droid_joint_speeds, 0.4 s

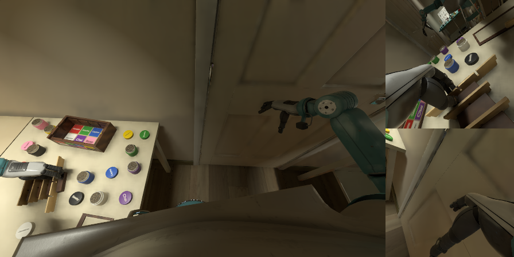R joints -4 50 12 114 57 -67 -6, 423 -400 140, 0 0 -100, 96 29 0, 96, tips 15 -12 123, 21 106 124, 4 106 125. L joints 31 56 -20 38 99 -92 -122, 358 534 36, 1 -6 -100, -14 99 -6, 13, tips 15 -33 124, 23 -60 125, 6 -61 126. Torso joints 328. Base. Head -9 57. Camera 130 -11 620, 53 -8 -84, -16 -99 0

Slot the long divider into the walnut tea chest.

[0.00, 0.00, 0.00, 0.00, 0.00, 0.00, 0.00, 0.00, 0.000, 0.000, 0.000, 0.000, 0.000, 0.000, 0.000, 0.000, 0.000, 0.00, 0.00, 0.00, 0.00, 0.00, 0.00, 0.00, 0.93, 0.000, -0.010, 0.000, 0.000, 0.009, 0.000, 0.000, 0.013, -0.003, 0.000, 0.000, 0.000, 0.000, 0.00, 0.00]
